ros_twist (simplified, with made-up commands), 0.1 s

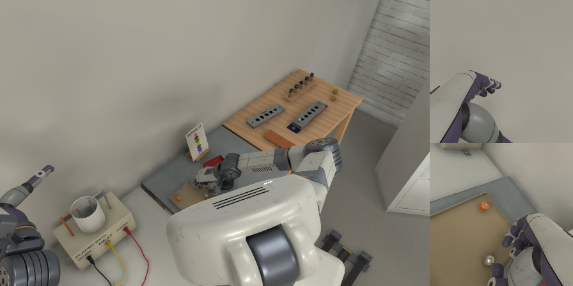R 445 -457 38, 0 0 -100, 99 15 0, 16, tips 17 25 107, 17 69 108, 7 43 74, -10 40 66, -21 39 60. L 556 24 621, 51 -86 -3, -85 -50 -16, 96, tips 15 12 123, 21 -106 124, 4 -106 125, -13 -107 122, -28 -104 102. Base. Camera 22 145 1098, 37 -58 -73, -85 -53 0

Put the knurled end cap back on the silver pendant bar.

right_twist: {linear: {x: 0.001, y: 0.001, z: -0.047}, angular: {x: 0.02, y: -0.04, z: 0.01}}
right_gripper: {position: 0.016}
right_thumb: {thumb_x: 0.000, thumb_y: 0.000, thumb_z: 0.000}
right_index: {index_x: 0.000, index_y: 0.000, index_z: 0.000}
right_middle: {middle_x: 0.000, middle_y: 0.000, middle_z: 0.000}
right_ring: {ring_x: 0.000, ring_y: 0.000, ring_z: 0.000}
right_little: {little_x: 0.000, little_y: 0.000, little_z: 0.000}
left_twist: {linear: {x: 0.000, y: 0.000, z: 0.000}, angular: {x: 0.00, y: 0.00, z: 0.00}}
left_gripper: {position: 0.096}
left_thumb: {thumb_x: 0.000, thumb_y: 0.000, thumb_z: 0.000}
left_index: {index_x: 0.000, index_y: 0.000, index_z: 0.000}
left_middle: {middle_x: 0.000, middle_y: 0.000, middle_z: 0.000}
left_ring: {ring_x: 0.000, ring_y: 0.000, ring_z: 0.000}
left_little: {little_x: 0.000, little_y: 0.000, little_z: 0.000}
cmd_vel: {linear: {x: 0.000, y: 0.000}, angular: {z: 0.00}}
